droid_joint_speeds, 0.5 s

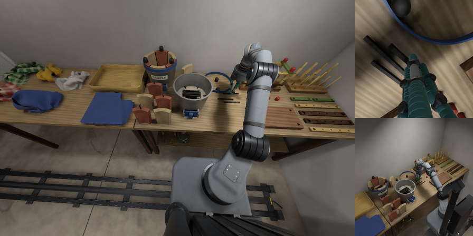R joints 38 -27 56 50 -26 89 -129, 667 -190 41, 0 -1 -100, 100 4 0, 16. Torso joints 594. Base. Camera 10 173 675, 54 3 -84, 6 -100 0

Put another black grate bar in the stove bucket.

[-0.10, 0.12, -0.10, -0.09, -0.10, 0.24, -0.12, 1.00, 0.000, 0.000, 0.000, 0.000]
